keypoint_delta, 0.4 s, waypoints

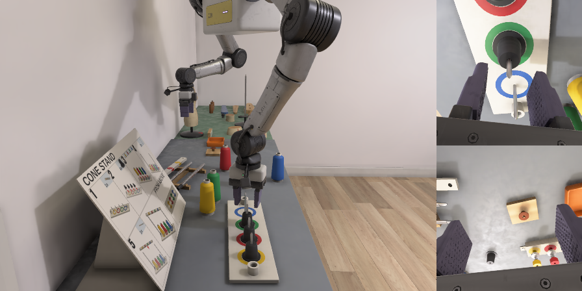R -152 286 1526, 0 100 0, 14 0 99, 94. L 78 412 835, 0 100 0, -95 0 32, 46. Base. Camera 497, 0 29 96, 100 1 0

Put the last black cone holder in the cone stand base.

R500500500500500501499500501 L515444638491499512507499490 B500500500
